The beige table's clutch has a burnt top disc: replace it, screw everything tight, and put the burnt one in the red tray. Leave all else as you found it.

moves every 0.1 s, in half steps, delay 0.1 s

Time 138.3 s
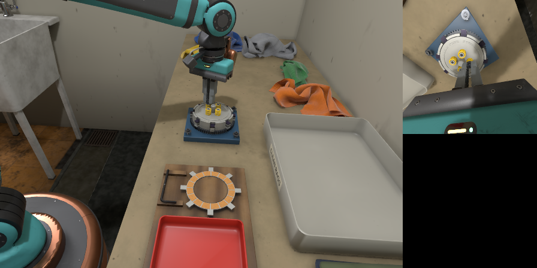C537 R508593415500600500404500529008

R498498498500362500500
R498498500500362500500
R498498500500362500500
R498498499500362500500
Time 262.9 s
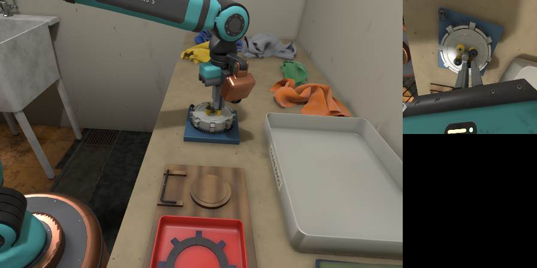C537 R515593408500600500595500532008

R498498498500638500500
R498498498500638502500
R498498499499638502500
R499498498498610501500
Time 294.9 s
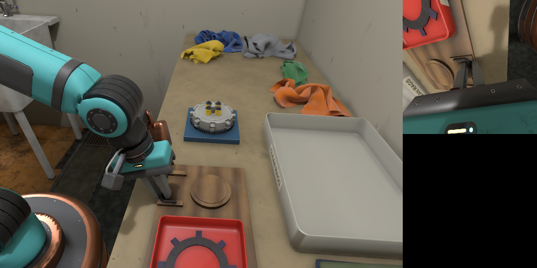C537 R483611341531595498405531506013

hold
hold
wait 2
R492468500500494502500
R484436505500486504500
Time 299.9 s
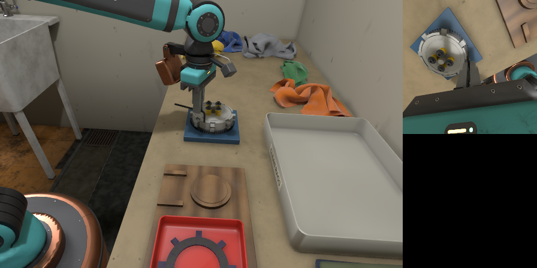C537 R500590398500600500458500409004

R511456526500458500500
R513472529500462500500
R508484521500476500500
R503492512500488500500
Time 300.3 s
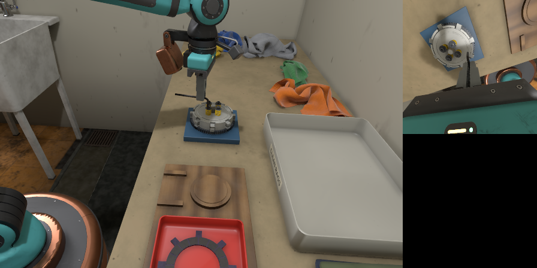C537 R502583402500600500479500402004

hold
hold
hold
R500498510500482500500
R500498522498466500500
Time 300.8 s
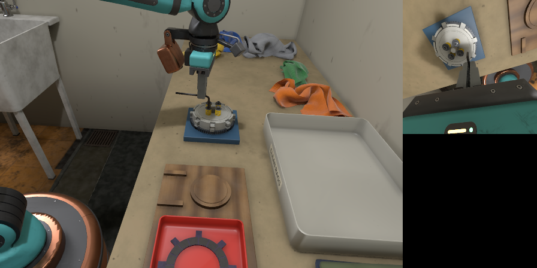C537 R502583403500600500484500401004

R500504526498454500500
R500510520498458500500
R500510510500470500500
hold
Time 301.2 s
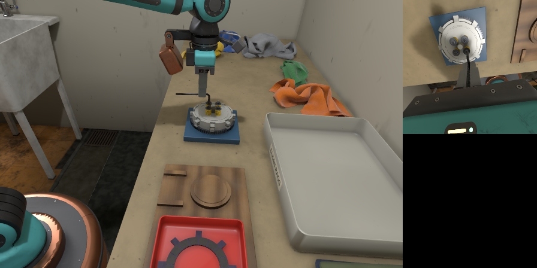C537 R503584407500600499506499400004

R498500502500496500500
R498498500
hold
hold
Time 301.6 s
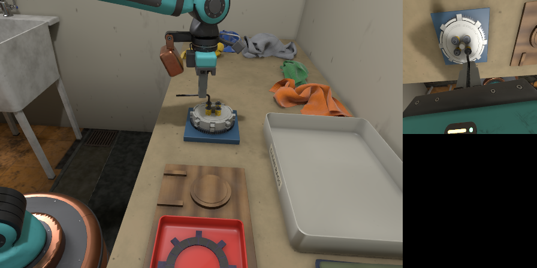C537 R503585407499600499510499401004

R498502500500504500500
R498506500500508500500
R498508502500512500500
R498506502500514500500
R498504502500516500500
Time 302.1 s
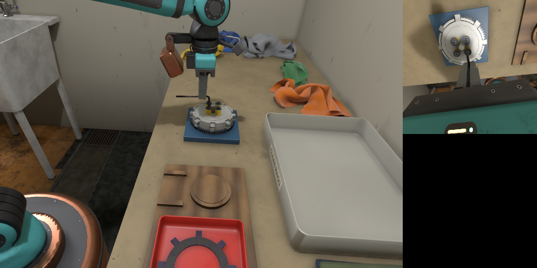C537 R503586408499600499504499400004

R498504502500520500500
R498500504500528500500
R500500506500542500500
R501500512500572500500
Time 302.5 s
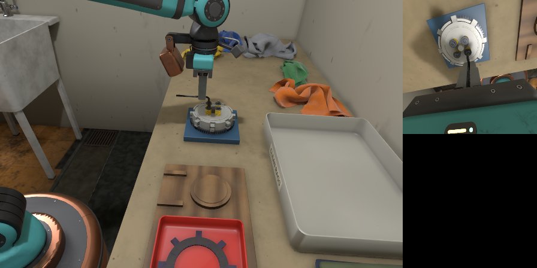C537 R503586408499600499492499400004

R504500516500602500500
R508500519500622500500
R513500516502630499500
R516500514502632499500
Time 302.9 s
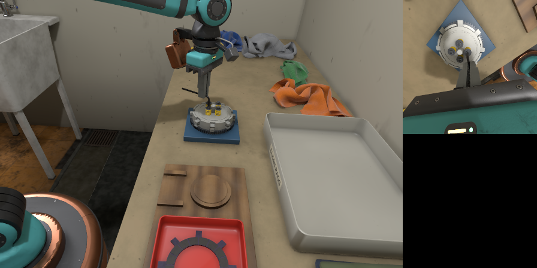C537 R504587411498600499439498421004

R518500510501634499500
R521500508500634500500
R523500504500634500500
R523500499500634498500
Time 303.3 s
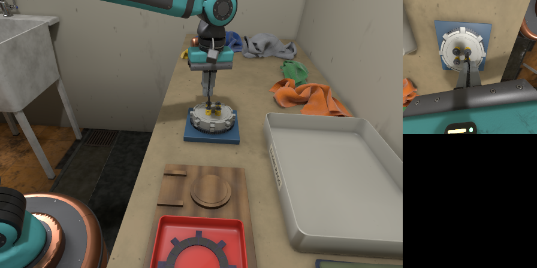C537 R507587413498600500401498487004

R522500493500634498500
R520500489500634498500
R518500485499634498500
R514500482499634498500
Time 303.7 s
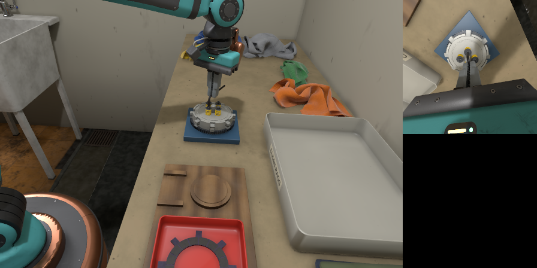C537 R511587412499600501421498561004

R509500480499630499500
R506500482498612499500
R503500484498592499500
R500500485500572500500
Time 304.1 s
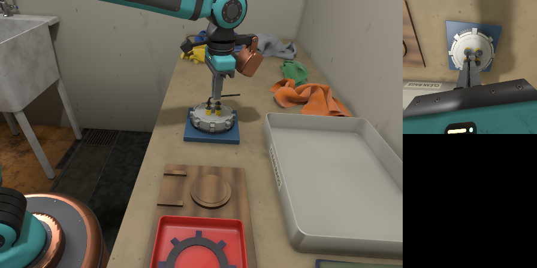C537 R513587409500600501481499598004

R500500488500558500500
R498500490500550500500
R498500492498548500500
R497498492498548498500
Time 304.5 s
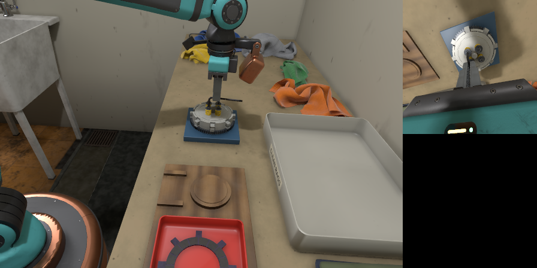C537 R513587407500600502516498599004

R496500491500548498500
R495498491499546498500
R495500491500546500500
R494500492500546500500
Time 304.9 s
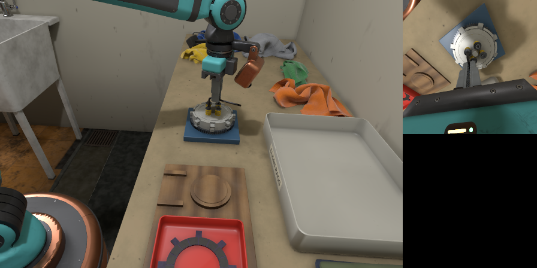C537 R512587406501600501546499589004

R494500492500548500500
R493500492500548500500
R493500493498548501500
R492500494498546501500
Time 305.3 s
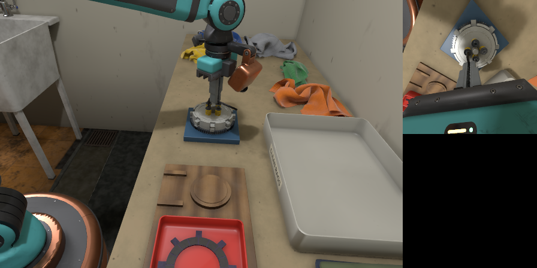C537 R512587405501600501566498575004

R492500494500548500500
R491500495500548500500
R491500495500548500500
R491500496500540500500
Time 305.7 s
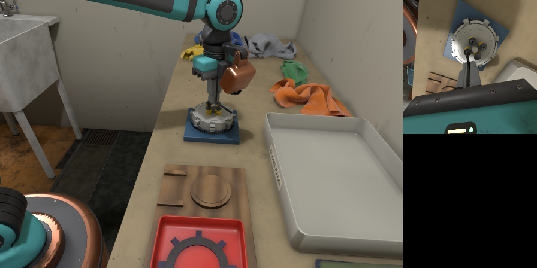C537 R511587404502600500583498556004

R492500497500530500500
R495500497501522503500
R495500497501520503500
R495500497501520503500
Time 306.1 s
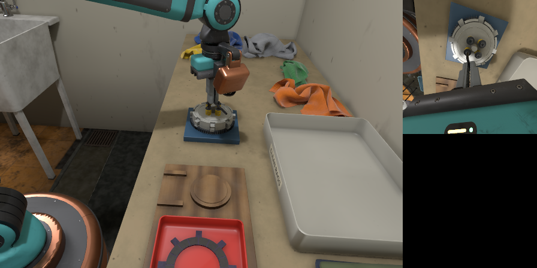C537 R510587403502600500591498542004

R498498499500496500500
hold
hold
hold
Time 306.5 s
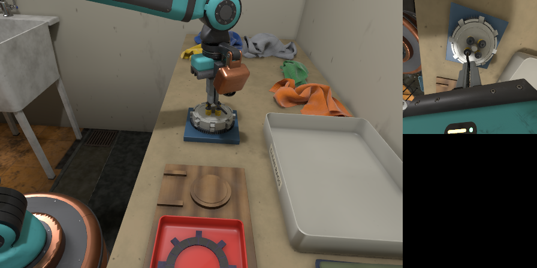C537 R510587403502600500590499543004

hold
R500498500500490500500
R502498501500480500500
R502496501500480500500
R500494500
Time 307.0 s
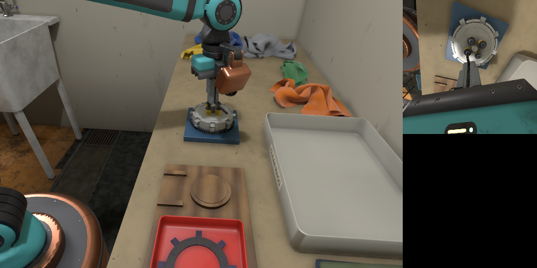C537 R510587403502600500588499548004

R498488499
R500482500501492498500
R504480505501458498500
R511480512500418500500
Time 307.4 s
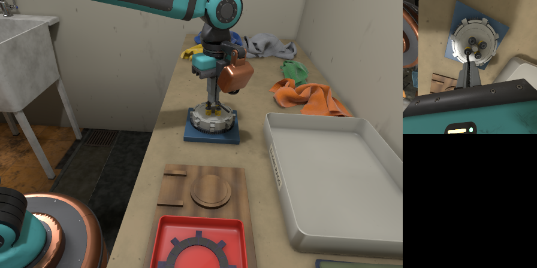C537 R510585404502600500585499553004

R517486522500384500500
R518490528500368500500
R515494531502362499500
R511496532502360499500
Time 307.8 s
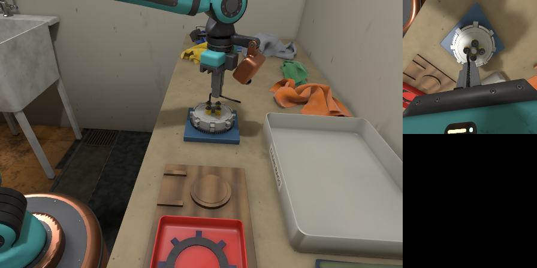C537 R514583407501600501533499594004

R508498533500358500500
R503498534500358500500
R498496532500358500500
R493496527503360499500
